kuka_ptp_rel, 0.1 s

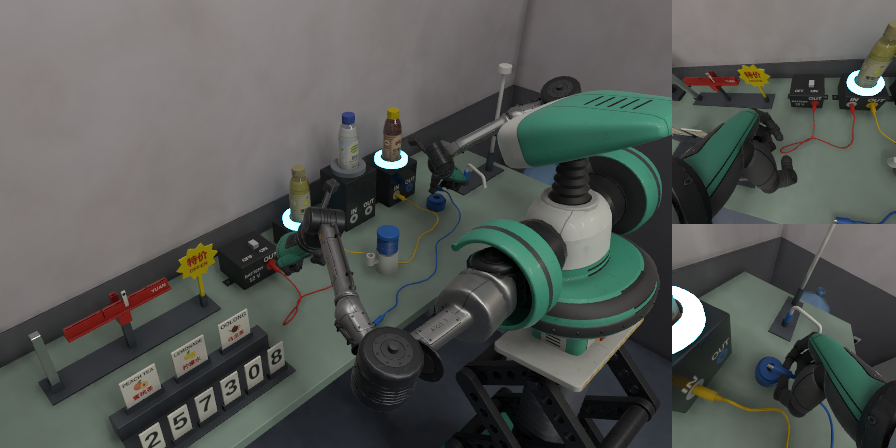R joints 120 38 -128 103 -109 90 -20, 538 -261 73, 28 -1 -96, -1 -100 0, 2, tips 18 34 106, 19 57 107, 7 45 63, -10 42 56, -22 42 51. L joints 86 98 -68 128 81 -66 72, 443 328 193, 6 -40 -91, -87 -47 16, 14, tips 17 -26 106, 17 -68 108, 7 -44 74, -10 -40 66, -22 -40 59. Torso joints 230. Base. Camera -330 953 1012, 60 -55 -58, -68 -73 -1

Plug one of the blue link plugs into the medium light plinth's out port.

R: PTP_REL {A1 -1.36, A2 -0.23, A3 1.10, A4 -1.71, A5 -0.69, A6 0.05, A7 -0.89}
R: GRIP(0.0)
L: PTP_REL {A1 0.13, A2 0.07, A3 0.14, A4 0.11, A5 0.12, A6 -0.15, A7 0.01}
L: GRIP(14.8)
SET_torso({t1 -0.8})
